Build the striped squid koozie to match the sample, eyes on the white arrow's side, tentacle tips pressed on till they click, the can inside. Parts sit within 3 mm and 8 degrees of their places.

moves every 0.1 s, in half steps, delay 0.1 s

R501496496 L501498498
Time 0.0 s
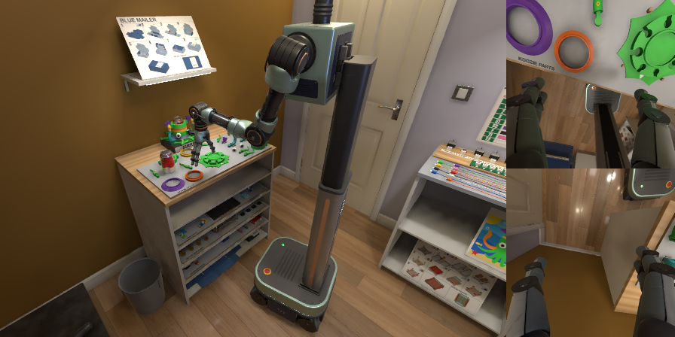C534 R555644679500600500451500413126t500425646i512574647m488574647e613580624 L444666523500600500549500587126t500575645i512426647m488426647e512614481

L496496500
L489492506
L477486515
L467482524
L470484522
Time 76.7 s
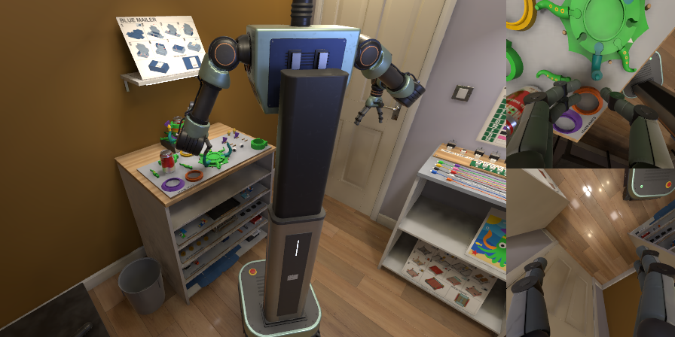C534 R669644588500600500401500483126t500425646i512574647m488574647e663581509 L435669537497600502590503457028t500523645i512478646m488478646e444611456

L459522473499588497500
L459522479500590500500
L461524489500588500500
L461524502498590499500
L460524514498592499500
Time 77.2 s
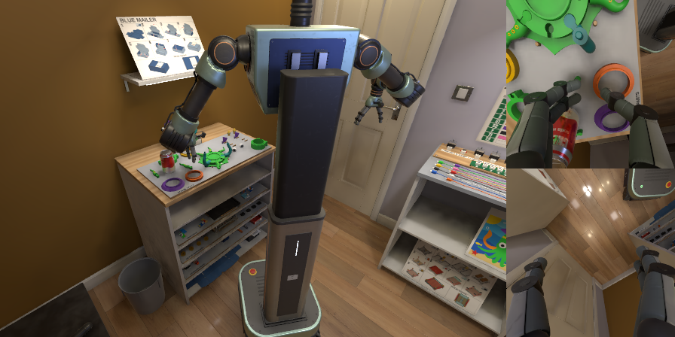C534 R669644588500600500401500483126t500425646i512574647m488574647e663581509 L424676533500600502527502404028t500523645i512478646m488478646e436606454

L462522519500588500500
L466520525500580500500
L469520529499572502500
L475518525499556502500
L477516521499544502500
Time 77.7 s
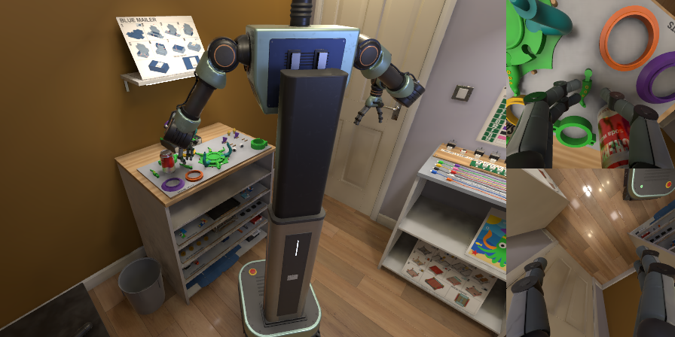C534 R669644588500600500401500483126t500425646i512574647m488574647e663581509 L415682540501600500459500409028t500523645i512478646m488478646e437608465

L484514513499526502500
L491510507502512501500
L495504502502506501500
hold
hold
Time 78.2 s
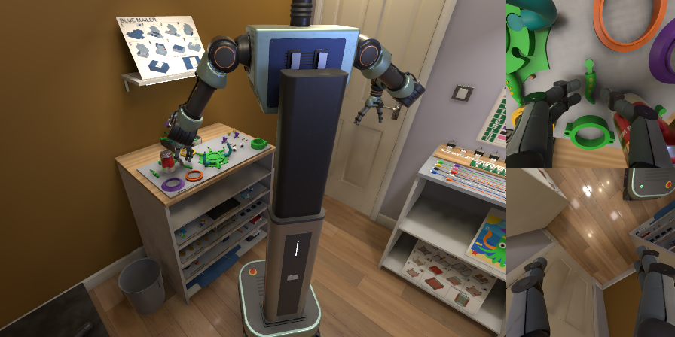C534 R669644588500600500401500483126t500425646i512574647m488574647e663581509 L413684542500600500447500415028t500523645i512478646m488478646e438608468

L501508498
L501520498
L501524498
L499526497
L499520497
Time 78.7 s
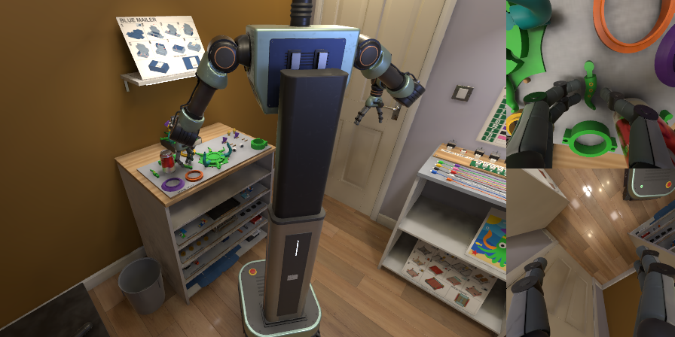C534 R669644588500600500401500483126t500425646i512574647m488574647e663581509 L413690542500600500447500415028t500523645i512478646m488478646e440609470

L501512498
L499504497
hold
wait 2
Lt500496500i500504500m500504500
hold
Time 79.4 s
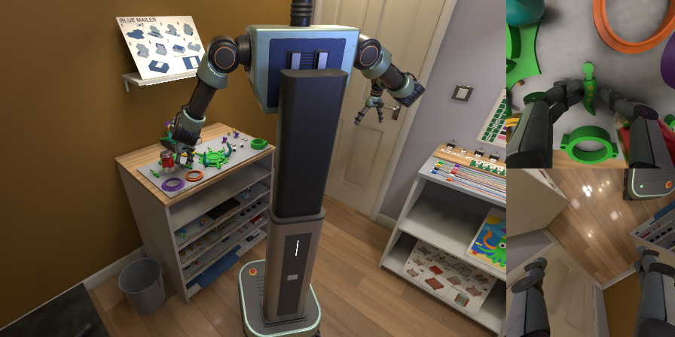C534 R669644588500600500401500483126t500425646i512574647m488574647e663581509 L413691542500600500447500415028t500523645i512478646m488478646e440610471

Li500504500m500504500
Lt500496500i500504500m500504500
Li500504500m500504500
Lt500496500i500504500m500504500
Lt500501500i500499500m500499500
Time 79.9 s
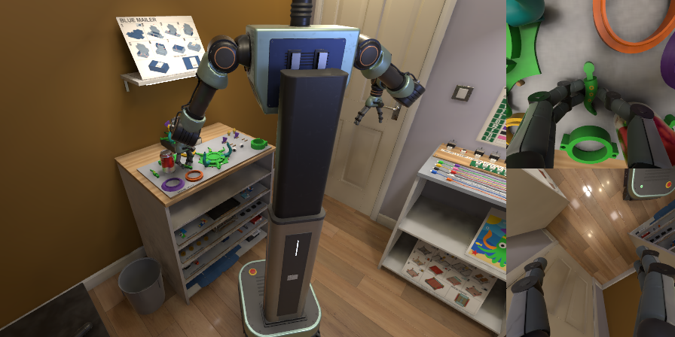C534 R669644588500600500401500483126t500425646i512574647m488574647e663581509 L413691542500600500447500415016t500517645i512484647m488484647e440610471

Lt500494498i500504498m500505498
L501500498t500487494i500510496m500510496
Lt500482492i500514495m500514495
Lm500513495
Li500513495m500513495
Li500513495
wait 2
L498492499
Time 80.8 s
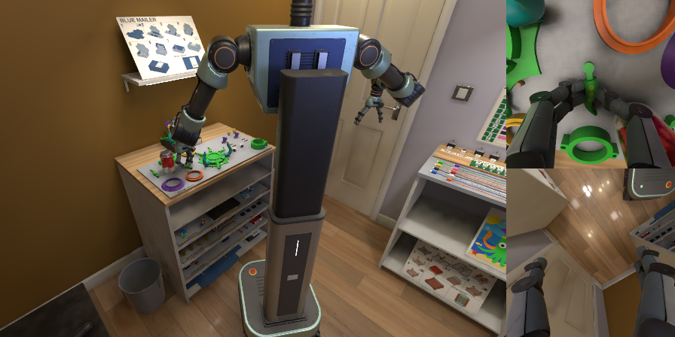C534 R669644588500600500401500483126t500425646i512574647m488574647e663581509 L413691542500600500447500415013t500515644i512485646m488486646e441610471

L500482500
L507470503500494500500
L515462510501486503500
L526466521502466507500
L537476527503446510500
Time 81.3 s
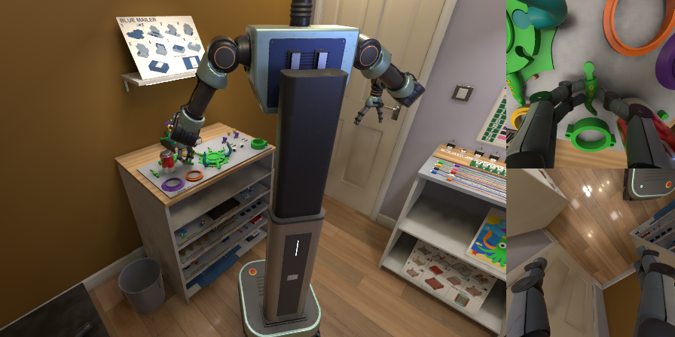C534 R669644588500600500401500483126t500425646i512574647m488574647e663581509 L416684545497600501459500409013t500515644i512485646m488486646e441610470

L540486531502436512500
L538494530500434511500
L534498528501442509500
L529502524499452508500
L523504518498466506500
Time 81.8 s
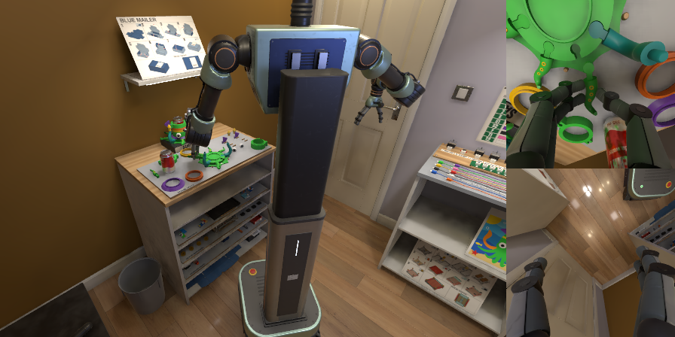C534 R669644588500600500401500483126t500425646i512574647m488574647e663581509 L426683553488599497513499401013t500515644i512485646m488486646e453614478

L518504514499476504500
L512506509499488502500
L507506505499496502500
L502504501
L501500498502500501500
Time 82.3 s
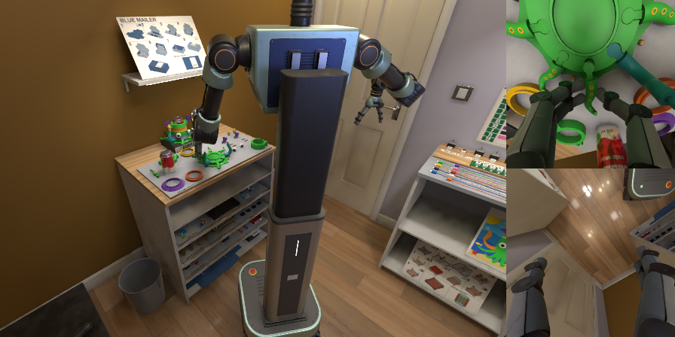C534 R669644588500600500401500483126t500425646i512574647m488574647e663581509 L429684556486599494525498403013t500515644i512485646m488486646e457615483

hold
hold
L500502496498500499500
L500506496498498499500
hold
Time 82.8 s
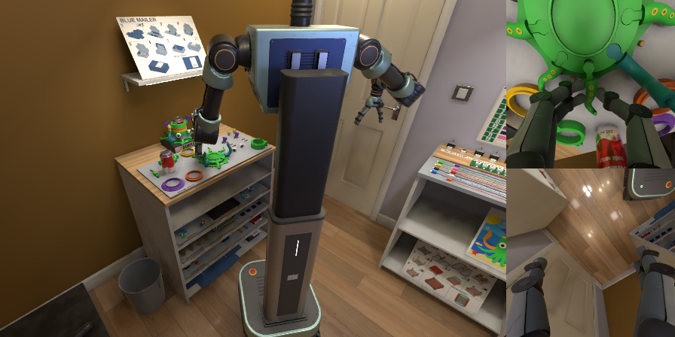C534 R669644588500600500401500483126t500425646i512574647m488574647e663581509 L429685556486599494526498403013t500515644i512485646m488486646e457615483

L500502500
L501502498
L501502498
L501502498501500498500
L499502497501500496500
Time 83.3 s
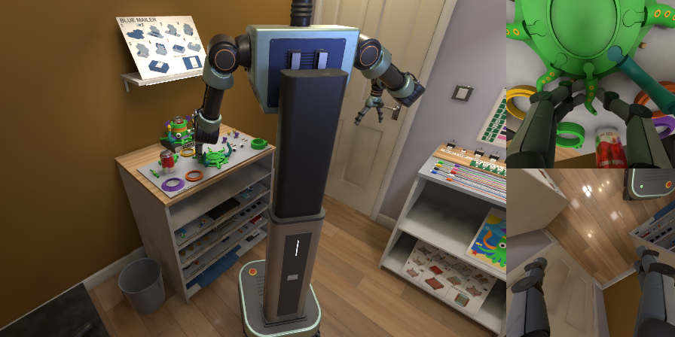C534 R669644588500600500401500483126t500425646i512574647m488574647e663581509 L430686556487599494526498403013t500515644i512485646m488486646e457615483

L499504497503500493500
L497504497504500491500
hold
L499500497
hold
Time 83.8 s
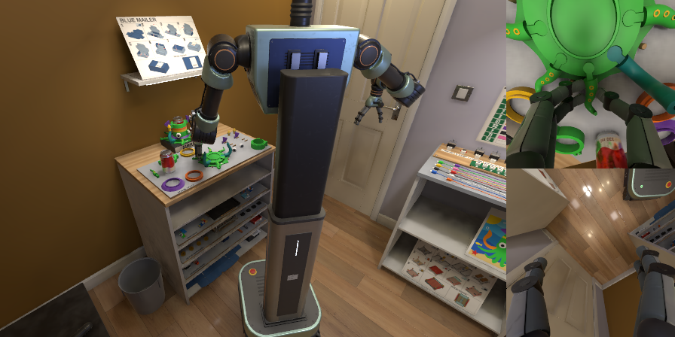C534 R669644588500600500401500483126t500425646i512574647m488574647e663581509 L429687556492600496526498403013t500515644i512485646m488486646e455615482

hold
L497506497502500494500
L495512496504500489500
L495510496504500489500
L497508497504500491500
L497506497
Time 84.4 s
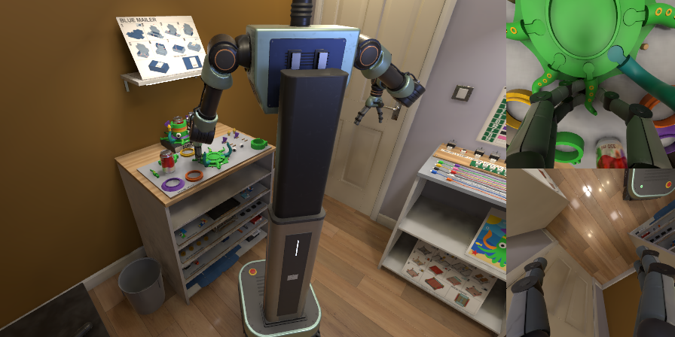C534 R669644588500600500401500483126t500425646i512574647m488574647e663581509 L429689556498600499526499403013t500515644i512485646m488486646e452614482

L498506499
hold
hold
hold
Lt500488495i500510496m500510496
Lt500496499i500504499m500503499
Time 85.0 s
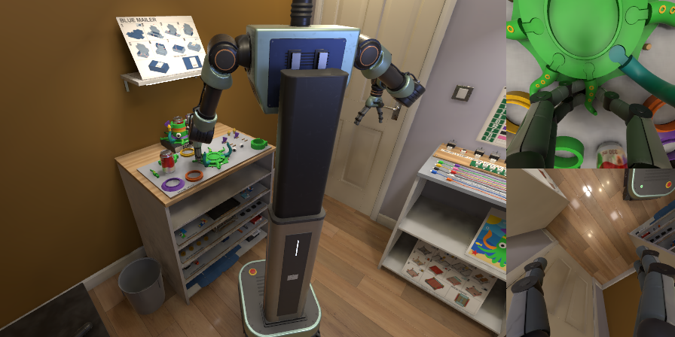C534 R669644588500600500401500483126t500425646i512574647m488574647e663581509 L429690556500600499526499403013t500515644i512485646m488486646e452614482

Lt500501500i500499500m500499500
Lt500502500i500498500m500498500
Lt500502500i500497500m500497500
hold
Lt500501500
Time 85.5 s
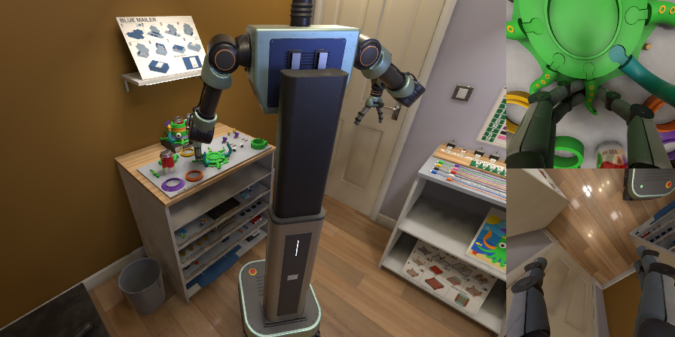C534 R669644588500600500401500483126t500425646i512574647m488574647e663581509 L429690556500600499526499403018t500518645i512482646m488483646e452614482

L499498497m500498500
Lt500501500
Lt500501500i500499500
Lt500502500m500499500
Li500499500m500499500
Lt500502501
Li500499501
L499494497
L499486497
L499478497
